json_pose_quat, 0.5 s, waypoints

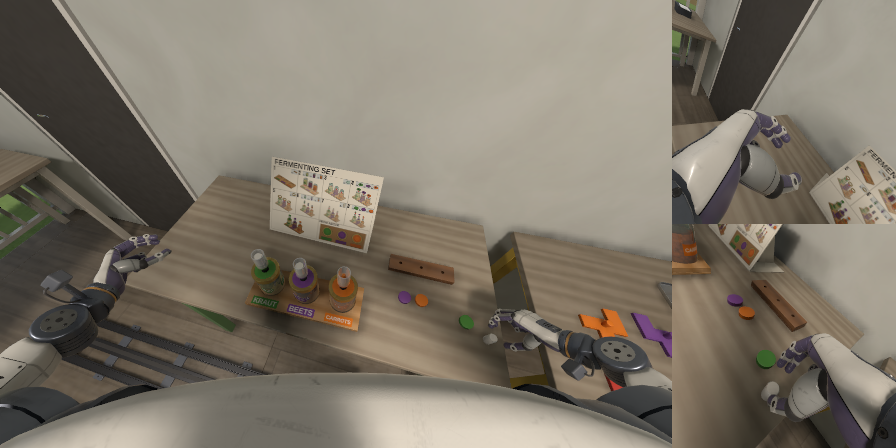R 269 -471 74, -4 25 -97, 96 28 4, 40, tips 15 20 125, 24 74 125, 7 74 125, -10 40 66, -21 39 59. L 438 460 275, 75 -57 -34, -60 -80 0, 45, tips 15 -17 125, 23 -77 125, 6 -76 125, -10 -40 66, -22 -39 60. Base. Head 0 52. Camera 125 0 768, 62 0 -79, 0 -100 0
{"right": {"position": [0.269, -0.471, 0.074], "rotation": [0.092, -0.591, -0.796, -0.092], "gripper": 0.040, "thumb": [0.015, 0.020, 0.125], "index": [0.024, 0.074, 0.125], "middle": [0.007, 0.074, 0.125], "ring": [-0.010, 0.040, 0.066], "little": [-0.021, 0.039, 0.059]}, "left": {"position": [0.438, 0.460, 0.275], "rotation": [0.182, 0.777, -0.261, 0.544], "gripper": 0.045, "thumb": [0.015, -0.017, 0.125], "index": [0.023, -0.077, 0.125], "middle": [0.006, -0.076, 0.125], "ring": [-0.010, -0.040, 0.066], "little": [-0.022, -0.039, 0.060]}, "base": [0.000, 0.000, 0.000], "head": [-0.002, 0.907]}

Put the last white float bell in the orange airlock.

{"right": {"position": [0.268, -0.469, 0.037], "rotation": [0.092, -0.589, -0.797, -0.091], "thumb": [0.015, 0.019, 0.125]}, "left": {"position": [0.437, 0.460, 0.275], "rotation": [0.182, 0.776, -0.262, 0.544], "thumb": [0.015, -0.016, 0.125], "index": [0.023, -0.076, 0.126], "middle": [0.006, -0.077, 0.125], "little": [-0.021, -0.039, 0.060]}, "base": [0.000, 0.001, 0.000]}
